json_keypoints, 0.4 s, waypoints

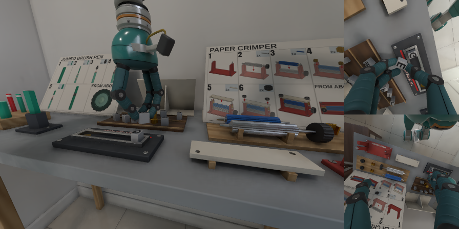R 322 -187 1123, 0 0 -100, 0 100 0, 126, tips 0 -75 146, 12 74 147, -12 74 147. L 431 24 867, 0 0 -100, -70 72 0, 11, tips 0 15 145, 12 -17 147, -12 -9 145. Base. Camera 184 -12 925, 96 -12 -26, -13 -99 0
{"right": {"points": [321.6, -187.1, 1242.9, 321.6, -260.0, 1122.9, 321.7, -113.9, 1123.0], "thumb": [0.0, -74.9, 145.6], "index": [11.5, 73.6, 146.7], "middle": [-11.5, 73.6, 146.7]}, "left": {"points": [431.3, 24.6, 987.0, 420.5, 35.7, 867.0, 442.4, 13.2, 867.0], "thumb": [0.0, 15.4, 145.3], "index": [11.5, -17.0, 147.2], "middle": [-11.5, -9.2, 144.7]}, "base": [0.0, 0.0, 0.000]}

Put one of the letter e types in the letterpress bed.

{"right": {"points": [321.3, -187.0, 1243.1, 321.4, -260.0, 1123.1, 321.5, -113.9, 1123.2]}, "left": {"points": [409.5, 52.0, 986.3, 399.0, 53.0, 866.4, 418.9, 50.8, 866.3], "thumb": [0.0, 8.7, 142.3], "index": [11.5, -6.0, 143.2], "middle": [-11.5, -9.1, 144.7]}, "base": [-0.3, 0.4, 0.000]}
